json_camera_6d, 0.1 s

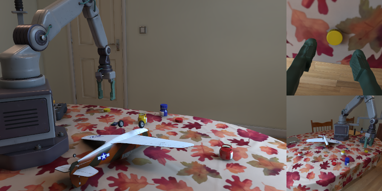R -177 4 1119, 1 97 25, -90 -10 43, 53. Camera 1115, 0 -97 -25
{"arm": {"position": [-0.177, 0.004, 1.119], "rotation": [-0.444, 0.229, -0.866, -0.896, -0.101, 0.433], "gripper": 0.053}}

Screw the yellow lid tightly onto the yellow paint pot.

{"arm": {"position": [-0.180, 0.004, 1.120], "rotation": [-0.397, 0.234, -0.888, -0.918, -0.089, 0.387], "gripper": 0.053}}
